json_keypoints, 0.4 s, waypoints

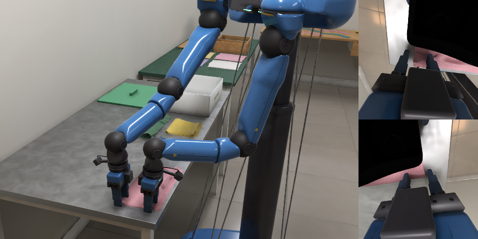R 569 83 815, -6 1 -100, 65 76 -3, 47. L 484 155 816, 2 -6 -100, -65 -76 3, 48. Base. Camera 887 1220 1612, -39 -84 -38, -91 41 4
{"right": {"points": [576.5, 81.9, 935.2, 547.0, 57.8, 816.6, 590.6, 108.9, 814.4]}, "left": {"points": [480.9, 162.0, 935.4, 461.8, 129.0, 816.7, 505.8, 180.5, 814.7]}, "base": [0.0, 0.0, 0.000]}

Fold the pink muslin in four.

{"right": {"points": [575.8, 82.8, 930.1, 549.1, 62.0, 811.3, 587.1, 106.7, 809.4]}, "left": {"points": [481.1, 161.9, 929.1, 464.7, 132.1, 810.3, 503.3, 177.4, 808.5]}, "base": [0.1, -0.2, 0.000]}
